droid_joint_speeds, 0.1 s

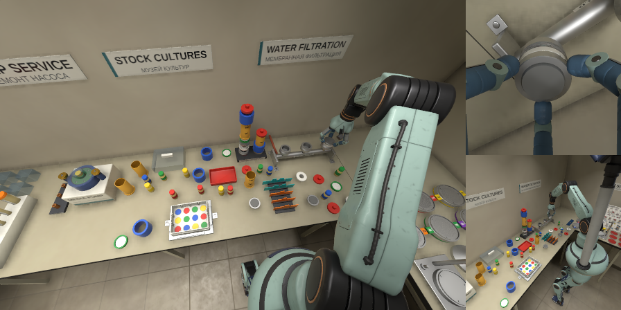R joints 34 53 69 5 54 -63, 518 -355 122, 1 1 -100, 90 43 2, 47, tips 0 -32 146, 27 16 146, -27 15 146. Torso joints 307. Base. Head -9 54. Camera 42 199 770, 58 -9 -81, -15 -99 0

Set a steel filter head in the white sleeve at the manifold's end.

[0.00, 0.00, 0.00, 0.00, 0.00, 0.00, 0.64, 0.000, -0.021, -0.001, 0.022, 0.003, 0.001, -0.023, 0.012, 0.000, 0.000, 0.000, 0.000, 0.00, 0.00, 0.00]
